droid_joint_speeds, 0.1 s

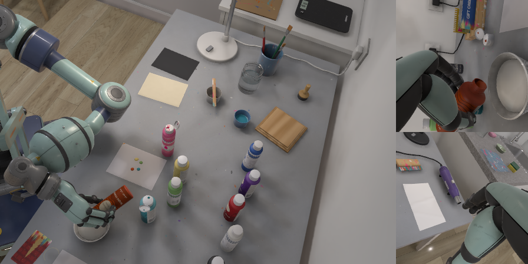R joints 110 15 -85 87 -107 90 -109, 589 18 1038, 0 0 -100, 100 0 0, 96, tips 15 -12 123, 21 106 124, 4 106 125, -13 107 122. L joints 56 46 -56 113 6 -115 33, 557 369 855, -7 71 -70, -97 -22 -13, 35, tips 16 -20 124, 21 -70 125, 4 -70 125, -12 -66 121. Torso joints 260. Camera 898 395 1722, -47 28 -83, 35 93 11

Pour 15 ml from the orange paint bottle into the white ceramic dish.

[0.00, 0.00, 0.00, 0.00, 0.00, 0.00, 0.00, 0.00, 0.000, 0.000, 0.000, 0.000, 0.000, 0.000, 0.000, 0.000, 0.000, 0.000, 0.000, 0.000, 0.04, -0.03, -0.31, 0.08, -0.49, -0.02, -0.01, 0.79, 0.000, 0.000, 0.000, 0.000, 0.000, 0.000, 0.000, 0.000, 0.000, 0.000, 0.000, 0.000, 0.000]
